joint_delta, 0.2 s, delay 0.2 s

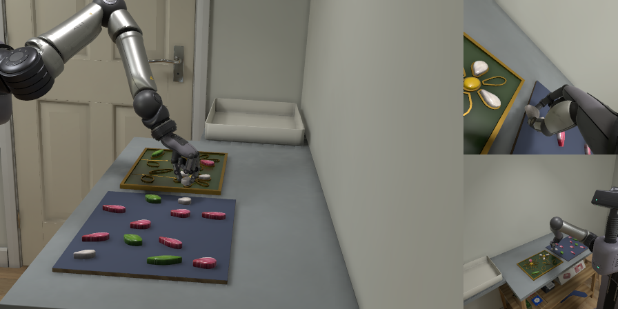R joints 124 7 -61 132 -40 28 88, 229 -499 55, 0 0 -100, 11 -99 0, 8, tips 13 26 104, 13 56 105, 6 37 53, -8 36 47. Torso joints 741. Base. Camera -894 -1115 520, 87 38 -30, 42 -91 5

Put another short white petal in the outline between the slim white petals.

R570445676399666046711492t501509497i501490497m500500500r500500500 B500500500
